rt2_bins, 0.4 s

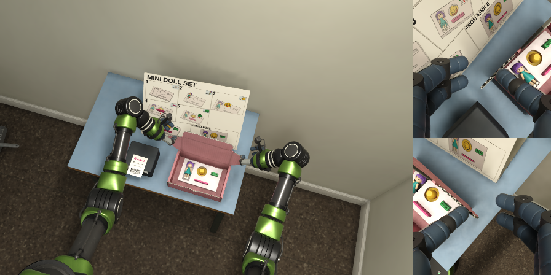R 726 -159 1002, 36 40 -84, 70 -71 -4, 30, tips 0 -24 146, 12 23 147, -12 23 146. L 732 151 1000, 38 -42 -83, -76 -65 -2, 30, tips 0 24 146, 12 -23 147, -12 -23 146. Base. Camera 133 -53 2477, 38 4 -92, 26 -96 6

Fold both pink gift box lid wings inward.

0 128 128 128 128 128 128 195 128 128 128 128 128 128 128 128 128 129 128 128 127 133 131 195 128 128 128 128 128 128 128 128 128 128 128 128
